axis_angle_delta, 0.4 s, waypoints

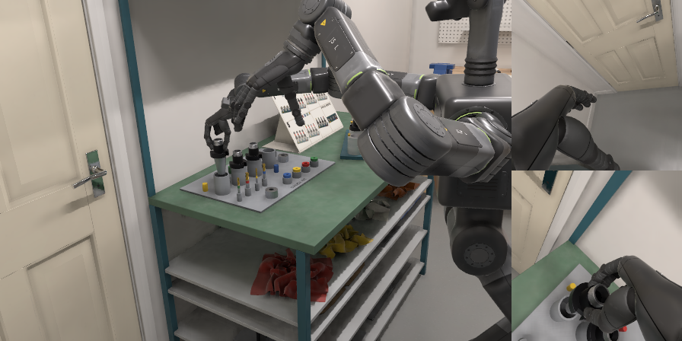R 729 -244 179, 0 -1 -100, 99 -15 0, 28, tips 15 24 124, 26 67 126, 6 68 125, -10 43 56, -22 42 51. L 408 293 422, 0 0 -100, -97 -25 0, 96, tips 15 12 123, 21 -106 124, 4 -106 125, -13 -107 122, -28 -104 102. Base. Camera 180 1141 668, 27 -89 -37, -96 -27 -5

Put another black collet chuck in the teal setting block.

right position: 0.0 0.0 1.4; gripper: 1.3; thumb: 0.4 3.7 -1.6; index: -0.5 -2.2 -0.8; middle: -0.1 -1.9 -0.8; ring: 0.0 0.0 0.0; little: 0.1 0.0 0.0
left position: 0.0 0.0 0.0
base: 0.0 0.0 0.0
